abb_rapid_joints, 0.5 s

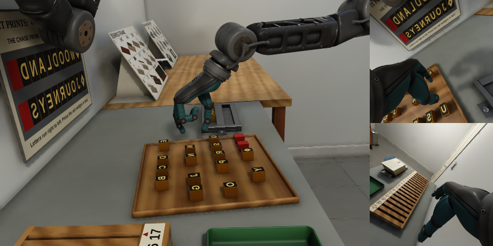R joints 16 20 6 118 21 -97 4, 531 -331 1217, 0 0 -100, 100 0 0, 96, tips 15 -12 123, 21 106 124, 4 106 125, -13 107 122. L joints 4 23 -68 110 23 -55 -19, 195 -83 938, -1 1 -100, -10 100 1, 23, tips 15 -20 124, 16 -73 126, 6 -43 74, -10 -40 66. Torso joints 676. Camera 894 -45 1213, -93 -8 -35, -5 100 -8
T_ROB_R: MoveAbsJ [16.5,19.6,5.8,117.7,20.5,-97.4,4.1], vmax, fine, tool0;
T_ROB_R: g_MoveTo 96.0;
T_ROB_R: Set_thumb [14.9,-12.0,123.1];
T_ROB_R: Set_index [21.1,105.6,124.2];
T_ROB_R: Set_middle [3.9,106.3,125.3];
T_ROB_R: Set_ring [-12.6,106.7,121.6];
T_ROB_L: MoveAbsJ [3.7,22.9,-67.8,110.5,23.5,-55.5,-18.6], vmax, fine, tool0;
T_ROB_L: g_MoveTo 23.4;
T_ROB_L: Set_thumb [15.4,-20.0,124.2];
T_ROB_L: Set_index [15.5,-73.4,125.5];
T_ROB_L: Set_middle [5.8,-43.5,74.4];
T_ROB_L: Set_ring [-10.0,-40.1,65.6];
Set_torso [676.5];

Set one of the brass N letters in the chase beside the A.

T_ROB_R: MoveAbsJ [16.5,19.6,5.8,117.7,20.6,-97.5,4.1], vmax, fine, tool0;
T_ROB_L: MoveAbsJ [8.3,19.5,-66.1,104.4,28.0,-55.1,-20.6], vmax, fine, tool0;
T_ROB_L: g_MoveTo 23.6;
T_ROB_L: Set_thumb [15.2,-20.2,124.2];
T_ROB_L: Set_index [16.1,-74.0,125.5];
T_ROB_L: Set_middle [5.7,-43.6,74.6];
T_ROB_L: Set_ring [-10.0,-40.1,65.7];
